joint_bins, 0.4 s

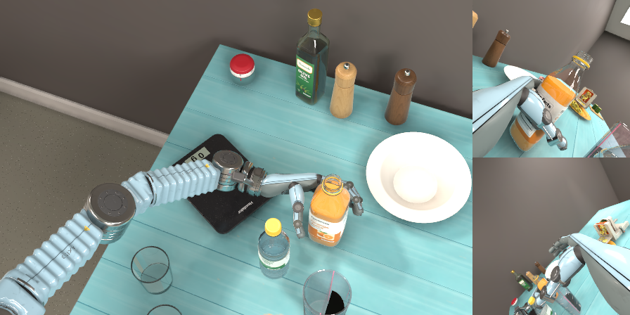R joints 57 49 -5 117 -108 59 -92, 561 -28 407, -14 96 -24, 99 14 -1, 108, tips 16 23 126, 25 155 127, 7 155 127, -11 156 122, -28 156 103. L joints 60 58 -72 35 21 50 140, 724 318 94, 10 -97 -24, -99 -9 -6, 108, tips 16 -24 126, 25 -154 127, 7 -154 127, -11 -155 122, -28 -156 103. Torso joints 317. Camera 457 -210 1363, 8 50 -86, 96 -27 -6

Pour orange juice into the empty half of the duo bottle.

128 128 128 128 128 128 128 255 128 128 128 128 128 128 128 128 128 128 128 128 128 128 128 130 120 126 113 125 138 130 255 128 128 128 128 128 128 128 128 128 128 128 128 128 128 128 128
